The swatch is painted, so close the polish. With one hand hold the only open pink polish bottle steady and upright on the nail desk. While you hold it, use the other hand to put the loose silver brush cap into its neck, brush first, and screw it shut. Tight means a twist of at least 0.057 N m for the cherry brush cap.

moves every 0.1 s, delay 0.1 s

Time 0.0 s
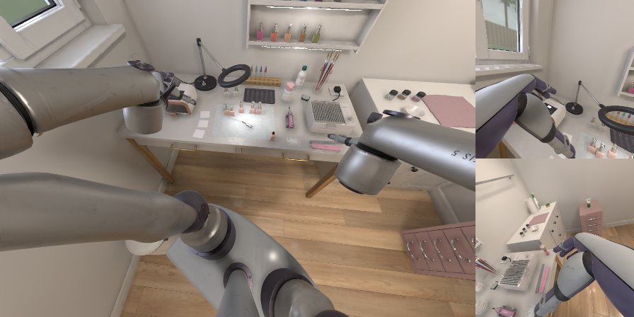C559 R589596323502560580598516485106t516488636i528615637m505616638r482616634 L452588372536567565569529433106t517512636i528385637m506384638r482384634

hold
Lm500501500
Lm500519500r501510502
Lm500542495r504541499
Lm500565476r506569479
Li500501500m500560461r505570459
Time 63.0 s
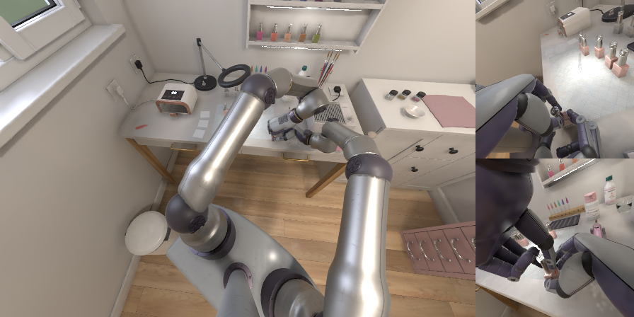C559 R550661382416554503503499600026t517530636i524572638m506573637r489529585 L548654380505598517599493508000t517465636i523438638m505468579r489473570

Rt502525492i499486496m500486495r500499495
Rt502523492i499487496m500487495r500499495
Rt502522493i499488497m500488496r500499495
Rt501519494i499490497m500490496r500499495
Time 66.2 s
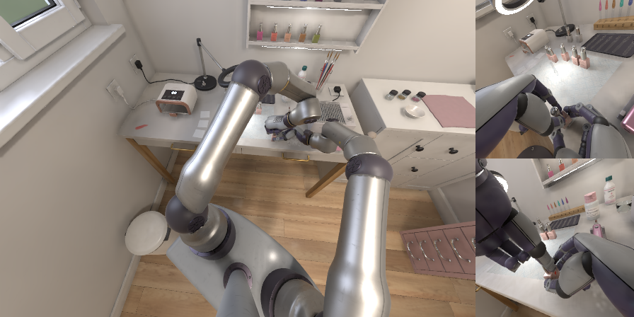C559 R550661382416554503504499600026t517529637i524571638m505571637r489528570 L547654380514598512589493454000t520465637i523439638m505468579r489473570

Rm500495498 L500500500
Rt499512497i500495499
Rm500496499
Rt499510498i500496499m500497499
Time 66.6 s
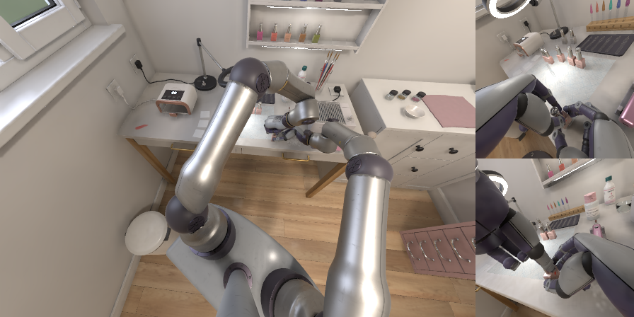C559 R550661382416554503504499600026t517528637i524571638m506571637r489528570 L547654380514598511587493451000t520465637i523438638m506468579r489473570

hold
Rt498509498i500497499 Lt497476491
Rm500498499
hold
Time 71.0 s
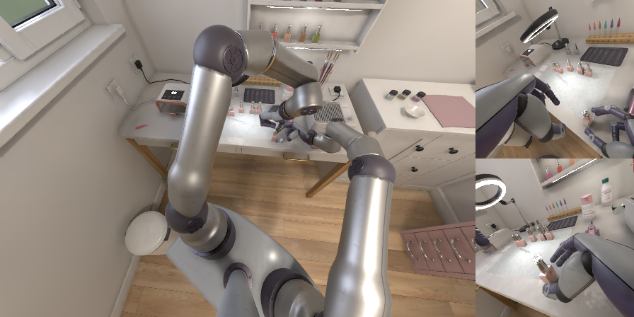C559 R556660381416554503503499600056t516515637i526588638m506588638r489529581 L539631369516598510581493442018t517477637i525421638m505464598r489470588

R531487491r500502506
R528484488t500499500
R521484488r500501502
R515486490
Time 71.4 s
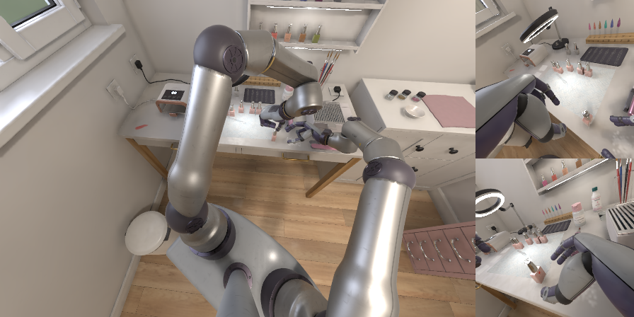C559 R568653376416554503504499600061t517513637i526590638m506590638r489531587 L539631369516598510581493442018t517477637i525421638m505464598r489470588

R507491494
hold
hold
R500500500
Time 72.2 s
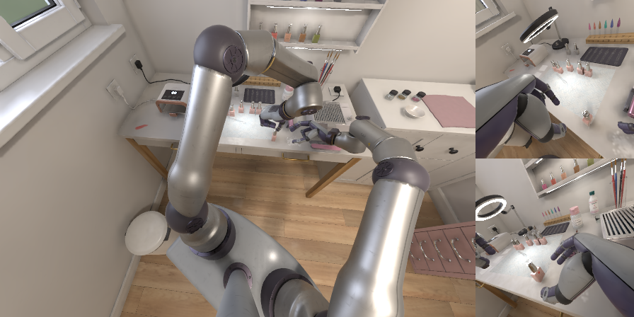C559 R570651375416554503503499600061t517513637i526590638m505590638r489531588 L539631369515598510581493442018t517477637i525421638m505464598r489470588

hold
hold
hold
hold
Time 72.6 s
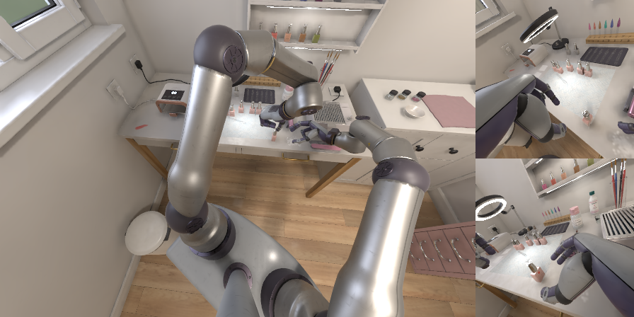C559 R570651375416554503503499600061t517513637i526590638m505590638r489531588 L539631369515598510581493442018t517477637i525421638m506464598r489470588

hold
hold
hold
hold
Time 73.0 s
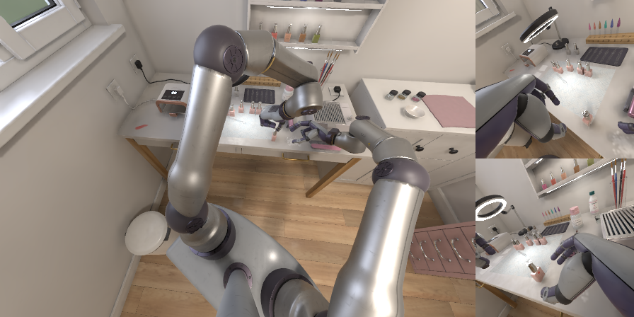C559 R570651375416554503503499600061t517513637i526590638m506590638r489531588 L539631369515598510581493442018t517477637i525421638m505464598r489470588

hold
hold
hold
hold
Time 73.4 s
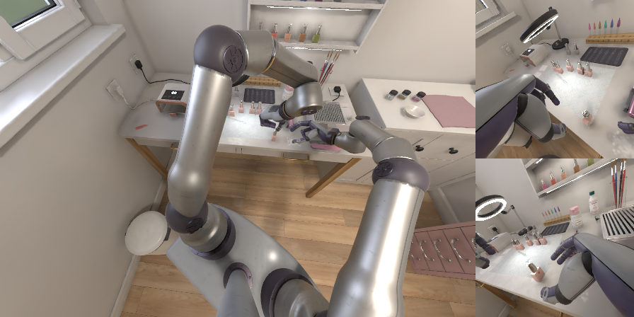C559 R570651375416554503503499600061t517513637i526590638m505590638r489531588 L539631369515598510581493442018t517477637i525421638m506464598r489470588

hold
hold
hold
hold
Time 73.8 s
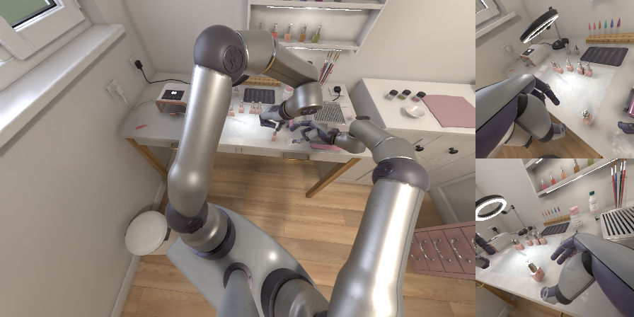C559 R570651375416554503503499600061t517513637i526590638m505590638r489531588 L539631369515598510581493442018t517477637i525421638m506464598r489470588

done
